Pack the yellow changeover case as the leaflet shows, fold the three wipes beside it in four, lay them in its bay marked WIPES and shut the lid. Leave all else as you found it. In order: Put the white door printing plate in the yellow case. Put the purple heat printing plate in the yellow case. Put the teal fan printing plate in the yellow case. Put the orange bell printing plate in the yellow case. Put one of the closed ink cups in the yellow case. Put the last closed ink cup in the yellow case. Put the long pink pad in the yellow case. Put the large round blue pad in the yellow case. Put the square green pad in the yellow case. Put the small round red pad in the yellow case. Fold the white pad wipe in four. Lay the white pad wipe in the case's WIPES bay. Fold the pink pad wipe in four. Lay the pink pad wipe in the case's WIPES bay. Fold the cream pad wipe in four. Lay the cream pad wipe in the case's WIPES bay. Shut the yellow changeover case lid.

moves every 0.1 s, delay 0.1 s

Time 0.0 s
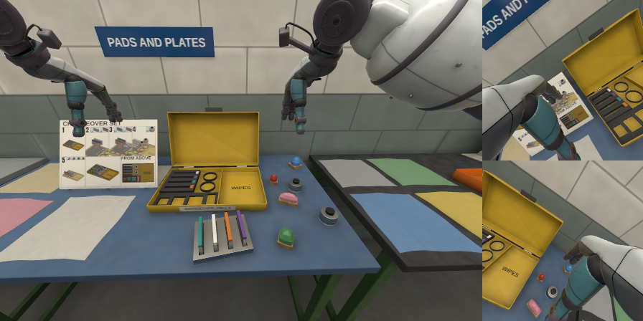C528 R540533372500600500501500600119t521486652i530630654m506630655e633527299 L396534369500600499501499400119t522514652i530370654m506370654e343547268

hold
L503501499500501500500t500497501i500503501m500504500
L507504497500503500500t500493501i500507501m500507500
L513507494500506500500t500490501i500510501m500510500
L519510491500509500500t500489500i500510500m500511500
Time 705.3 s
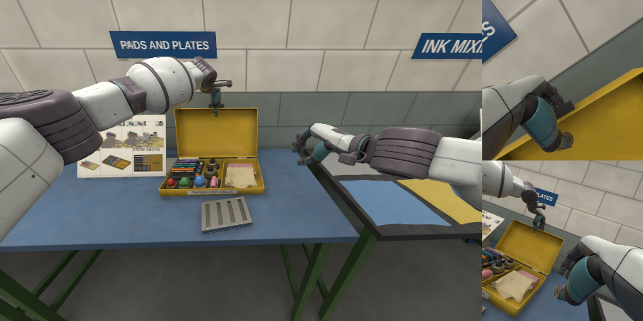C528 R549560370466579551488443581025t521535653i530581654m506581655e665536255 L468543468498593537504537407056t521480653i530404654m506404654e414523323

hold
L500500499
L500499497
L500498495
L500497493
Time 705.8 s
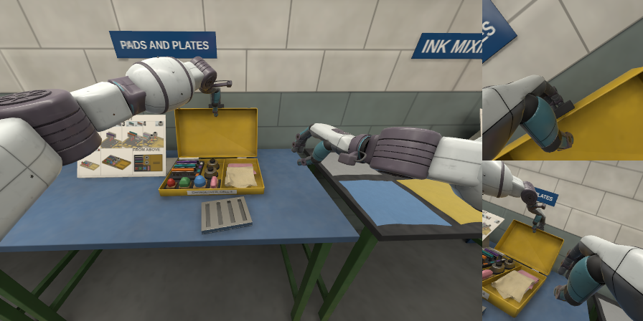C528 R549560370466579551488443581025t521535653i530581654m506581655e665536255 L468543467498593537504537407056t521480653i530404654m506404654e413523323

L500496491499500500500
L501495490498501500500
L501494488498501500500
L501494486498500500500
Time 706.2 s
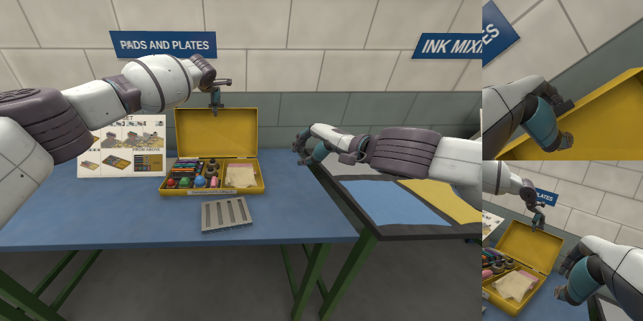C528 R549560370466579551488443581025t521535653i530581654m506581655e665536255 L468541463499593536503536407056t521480653i530403654m506404654e410522322

L500493485497500500500i500501500e492490495
Re500497501 L501493484497500500500e492490495
L501493483497500500500
L500493483497500499500i500502500
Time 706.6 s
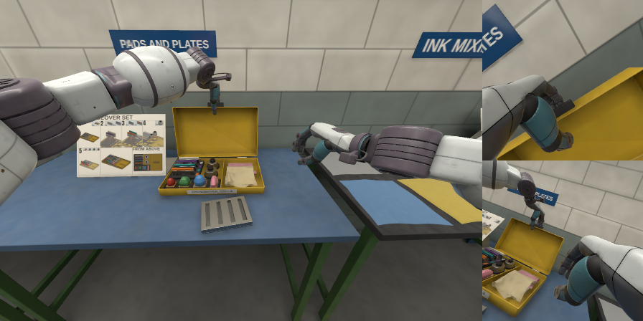C528 R549560370466579551488443581025t521535653i530581654m506581655e665535255 L468539457499594533503533406057t521480653i530403654m506404654e407519320

L499496483496500500500
L500496484497500500500
L501496485497500500500
L501497485497500500500
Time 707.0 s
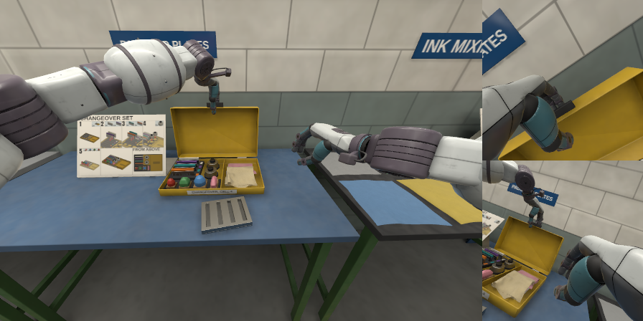C528 R549560370466579551488443581025t521535653i530581654m506581655e665535255 L469537450499596529503529404056t521480653i530404655m506404654e403517318

L501497488
L500498491498500500500
L500499495
L500499498
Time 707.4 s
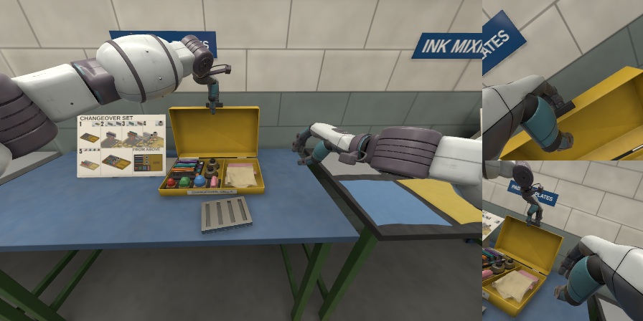C528 R549560370466579551488443581025t521535653i530581654m506581655e665535255 L469536445499596526503527404056t521480653i530404655m506404654e400517317

hold
hold
L500499499t500498500m500501500
L500499497499500500500t500495500i500500501m500505500
L500498497t500492500i500499500m500508500
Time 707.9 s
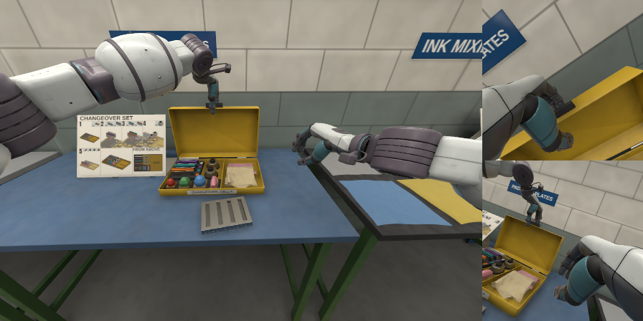C528 R549560370466579551488443581025t521535653i530581654m506581655e665535255 L469535444499597526503526403056t521480653i530404655m506404654e400516317

L500498497t500489500i500500499m500499500
L500498497t500490500i500500499m500497500
L500498497499500500500t500490500
L500498497t500491500e500495499
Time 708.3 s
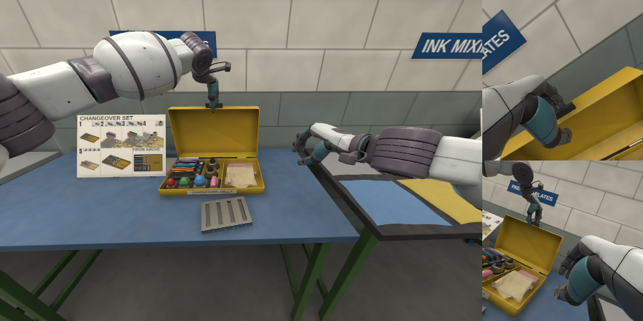C528 R549560370466579551488443581025t521535653i530581654m506581655e665535255 L469535443499597525503525403044t521468653i530404654m506404655e399516316

L500499497499500500500t500499499i500504500m500503499
L500499497t501493497i500510499m500507499
L500499497499500500500t502485494i500515498m500509498
L500499497t502482494i500514497m500508498
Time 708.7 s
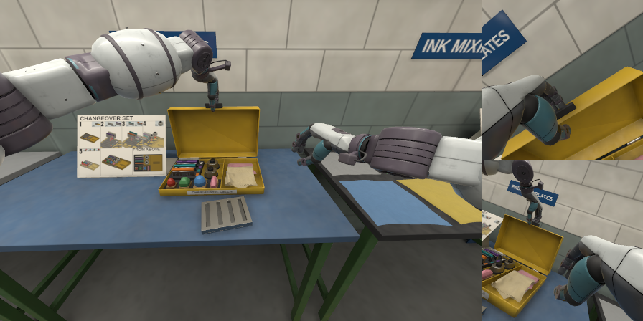C528 R549560370466579551488443581025t521535653i530581654m506581655e665535255 L469534442499597524503524403032t522461651i530409654m506408654e399515316

L500499497499500500500t502484495i500513497m500508498
L500499497i500509498m500507499
L500499497499500500500t500494499i500507499m500506500
L500499496t500494499i500507499m500505500
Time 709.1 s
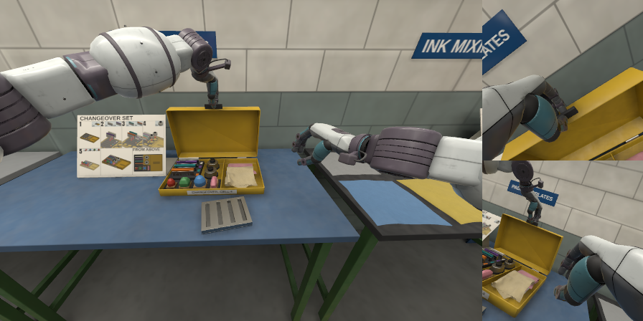C528 R549560370466579551488443581025t521535653i530581654m506581655e665535255 L469534441499597522503522403006t524445647i530421652m506417652e399515316

L501499495499500500500t500493498i499508498m500504500
L501499494t500491498i499510498m500504500
L500500494499500500500t501490497i500511498m501505500
Lm501505499
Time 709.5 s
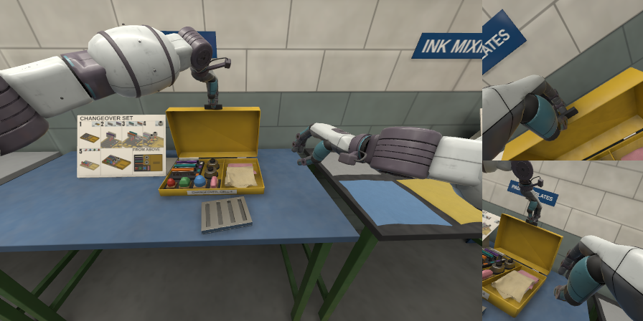C528 R549560370466579551488443581025t521535653i530581654m506581655e665535255 L469534439499598521504521402004t523445648i529422652m506421653e398514315

hold
Lt500492498i499509498m500504499
Lt500495499i499507499m500503500
Lt499498500i499504499m500502500
L500501499t499500500i500503499m500501500
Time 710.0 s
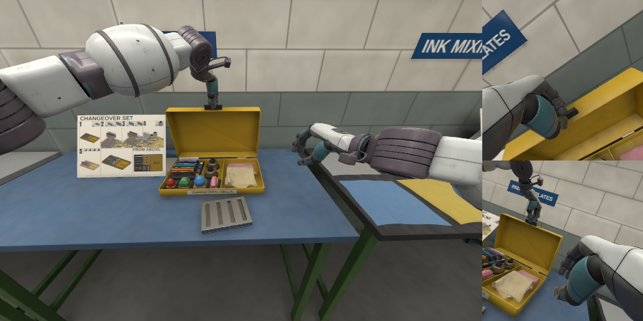C528 R549560370466579551488443581025t521535653i530581654m506581655e665535255 L469533438499598521504521402004t523446650i529422654m506421654e398514315

L500502498501500500500t499502501i500501499m499500500
L500502495502500500500t499504501i501500500m500499500
L500503492503500500500
L500503489504500500500t500503501i500499501m500501500
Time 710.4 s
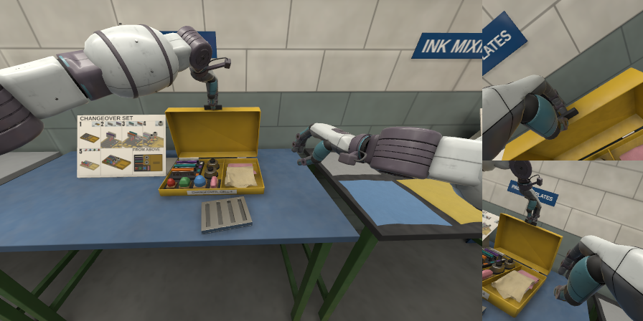C528 R549560370466579551488443581025t521535653i530581654m506581655e665535255 L469534436499597523504523403008t522449651i530422654m506421654e395515314

L501503486504500500500t499511502i500502501m500503500e485501492
L501503483505500500500t499510502i500503501e482501490
L500503481506500500500i500503500e480503489
L500505479507501500500e479506489
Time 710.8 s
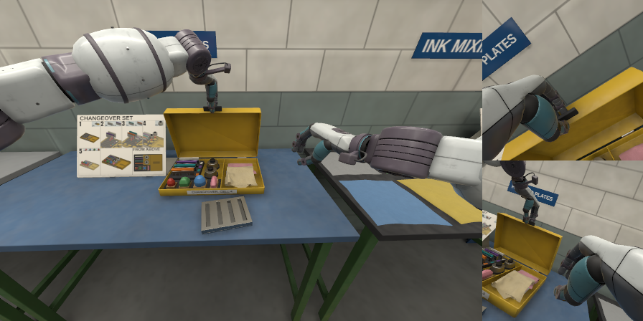C528 R549560370466579551488443581025t521535653i530581654m506581655e665535255 L469535430499595530504530405015t521459653i530423655m506423654e387516310

L501507478507500500500e480507489
L501508477508500500500e479508488
L501510477508500500500e480508488
L501511476508500500500e481508488
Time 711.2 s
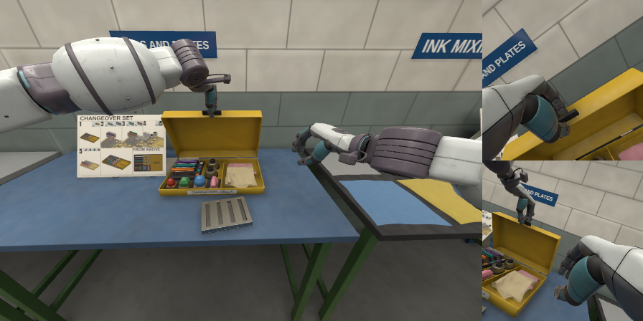C528 R549560370466579551488443581025t521535653i530581654m506581655e665535255 L470538421498591542503542409016t521460653i530424655m506424654e379519305

L501512475509500500500
L501512476509500501500
L501513477509500501500
L501515477508500500500
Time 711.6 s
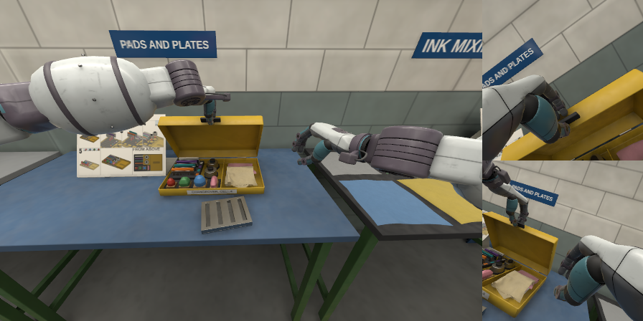C528 R549559370466579551488443581025t521535653i530581654m506581655e665535255 L470542411498584554503554416016t521461653i530424655m506424654e372524300

L501515478508500500500e486512491
L500515480508500500500e489509493
L501514482508500501500
L501514484507500500500
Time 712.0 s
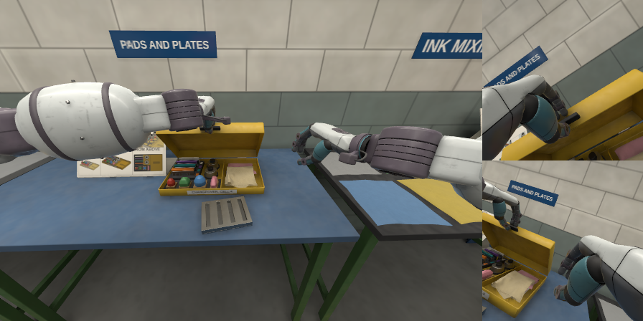C528 R549560370466579551488443581025t521535653i530581654m506581655e665535255 L470548403498577564503564423017t521461653i530424655m506424654e367529297

L501514485506500500500
L500512487506500500500
L500511489505500501500t501498500
L500509492504500501500
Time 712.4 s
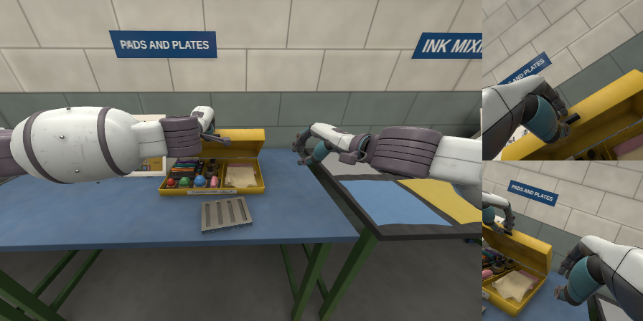C528 R549560370466579551488443581025t521535653i530581654m506581655e665535255 L471553397498570571503571430017t521461653i530424655m506424654e364535295

L500507494503500500500
L501505496502500500500
L501503498502500500500
hold
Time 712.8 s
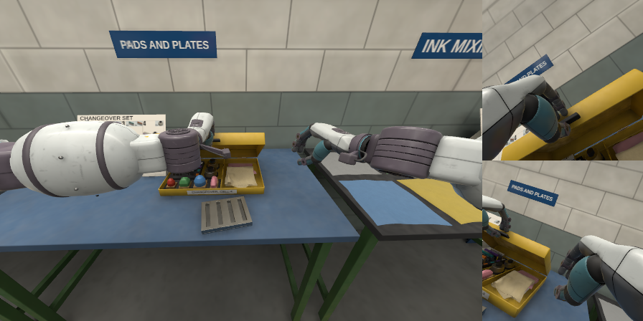C528 R549560370466579551488443581025t521535653i530581654m506581655e665535255 L471556394497567574502574433017t522461654i530424655m506424654e364538295

L500501500t500498499
hold
hold
L500500500501500500500t500502499i500496500m500496500e500498500
L500500500503500500500t500506500i500493500m500493501e500500500
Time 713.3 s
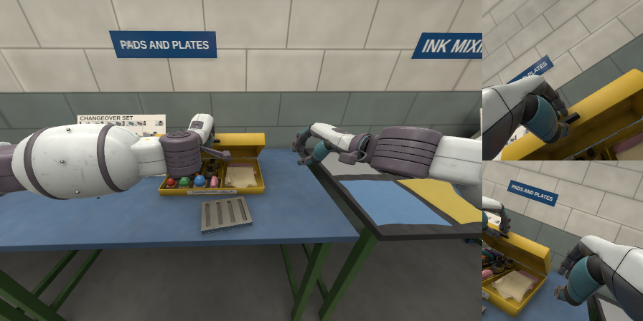C528 R549560370466579551488443581025t521535653i530581654m506581655e665535255 L471556394497566575502575434018t521461653i530424655m506423654e364537295

L500500500504500500500t500511500i500490500m500490501e500503500
L500500500504500500500t500514500i500489500m500489500e500503500
L500500500504500500500t500516499i500489500m500489500
L500500499505500500500t500516499i500489500m500489500
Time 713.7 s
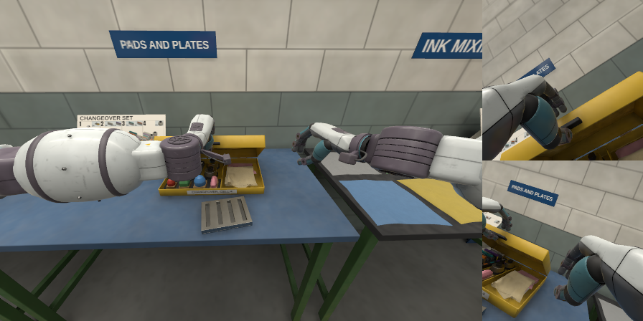C528 R549560370466579551488443581025t521535653i530581654m506581655e665535255 L471556394497562579502579438047t521478653i530411655m506410654e364539295

L500500499505500500500t500511499m500493500
L500500500504500500500
L500500500503500500500
L500500500503500500500t501497500
